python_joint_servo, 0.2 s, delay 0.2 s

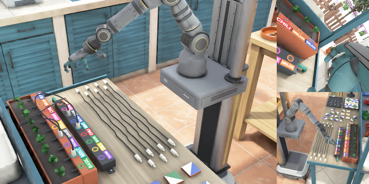R joints 10 25 -12 103 10 7 -13, 564 -186 168, 11 -15 -98, 94 -30 15, 39, tips 13 4 96, 13 74 97, 5 37 62. Torso joints 574. Base. Camera 954 982 841, -44 -72 -54, -85 52 0
arm.servo_j([0.173, 0.429, -0.212, 1.802, 0.177, 0.122, -0.220])
arm.gripper.move(0.039)
arm.move_thumb(0.013, 0.004, 0.096)
arm.move_index(0.013, 0.074, 0.097)
arm.move_middle(0.005, 0.037, 0.062)
torso.move(0.574)
base.move(0.000, 0.000, 0.000)

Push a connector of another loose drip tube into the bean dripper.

arm.servo_j([0.025, 0.601, -0.449, 1.808, 0.037, -0.044, -0.300])
arm.gripper.move(0.026)
arm.move_thumb(0.014, 0.015, 0.090)
arm.move_index(0.014, 0.063, 0.091)
